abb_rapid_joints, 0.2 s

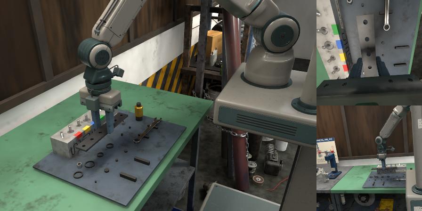R joints -27 50 26 94 -28 43 -24, 445 411 102, -1 -1 -100, -100 0 1, 35. Torso joints 592. Base. Camera -16 968 556, 40 -79 -47, -89 -45 0
MoveAbsJ [-27.4,49.7,26.2,93.9,-27.9,43.2,-24.0], vmax, fine, tool0;
g_MoveTo 35.5;
Set_torso [591.5];
Set_base [0.0,0.0,0.0];

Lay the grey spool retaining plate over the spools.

MoveAbsJ [-23.5,51.5,27.0,87.1,-27.2,48.1,-30.2], vmax, fine, tool0;
g_MoveTo 0.0;
